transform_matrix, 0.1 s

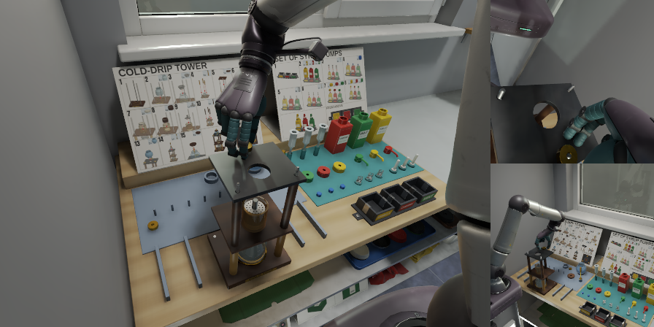R 470 35 1090, 0 0 -100, -67 74 0, 38, tips 15 20 124, 24 73 125, 6 73 125, -10 40 66, -21 38 55. Base. Camera 93 226 1383, 69 -36 -63, -41 -91 6
matrix: -0.744 -0.668 0.003 0.470 -0.668 0.744 0.000 0.035 -0.002 -0.003 -1.000 1.090; gripper: 0.038; thumb: 0.015 0.020 0.124; index: 0.024 0.073 0.125; middle: 0.006 0.073 0.125; ring: -0.010 0.040 0.066; little: -0.021 0.038 0.055
base: 0.000 0.000 0.000

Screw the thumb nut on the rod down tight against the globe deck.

matrix: -0.744 -0.668 0.004 0.466 -0.668 0.744 0.000 0.039 -0.003 -0.003 -1.000 1.090
